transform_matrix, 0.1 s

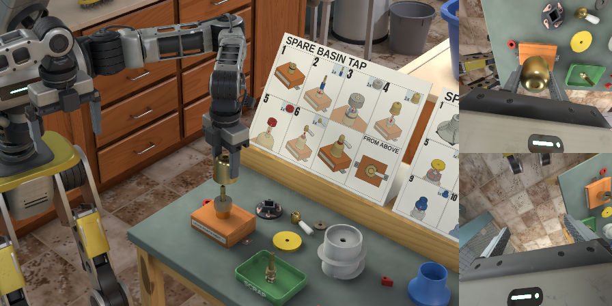R 341 -6 341, 0 0 -100, 0 100 0, 110. L 390 331 165, 0 0 -100, 100 4 0, 50. Base. Camera 1459 -408 1052, -69 48 -55, 57 82 0
right matrix: -1.000 0.000 0.000 0.341 0.000 1.000 0.001 -0.006 0.000 0.001 -1.000 0.341; gripper: 0.110
left matrix: -0.045 0.999 -0.001 0.390 0.999 0.045 0.003 0.331 0.003 -0.001 -1.000 0.165; gripper: 0.050
base: 0.000 0.000 0.000

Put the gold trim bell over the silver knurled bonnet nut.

left matrix: -0.163 0.987 0.003 0.398 0.987 0.163 0.000 0.320 0.000 0.003 -1.000 0.166; gripper: 0.040
